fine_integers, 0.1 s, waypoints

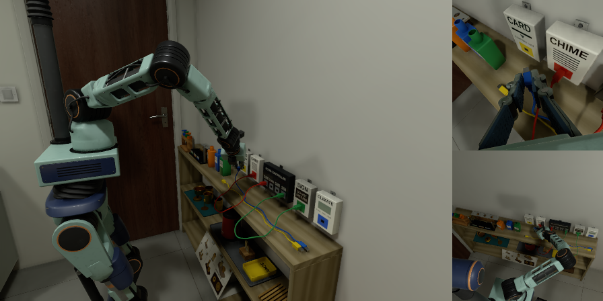R 606 36 114, 46 59 -66, 79 -61 0, 14. Base. Camera 113 -924 501, 39 88 -28, 91 -41 0
60551,3565,11391,-23115,-11363,-10435,1434,0,0,0

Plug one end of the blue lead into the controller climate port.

60386,1901,11649,-23764,-10496,-10728,0,17,45,3
